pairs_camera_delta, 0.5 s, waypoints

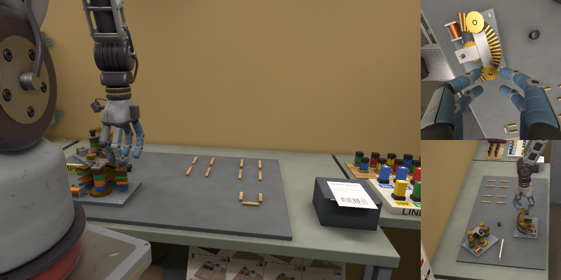R -224 40 749, 0 95 30, 39 -28 88, 32, tips 18 -24 146, 18 24 147, -18 24 146, -18 -23 147. Base. Camera 388, 1 -95 -31

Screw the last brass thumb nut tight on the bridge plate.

position x=-4 y=-6 z=+18 rotation rx=+0.3 ry=-65.6 rz=-20.8 grip=-1 thumb thumb_x=+0 thumb_y=+0 thumb_z=+0 index index_x=+0 index_y=-1 index_z=+0 middle middle_x=+0 middle_y=+0 middle_z=+0 ring ring_x=+0 ring_y=+0 ring_z=+0 | base forward=+0 left=+0 turn_left=+0.0
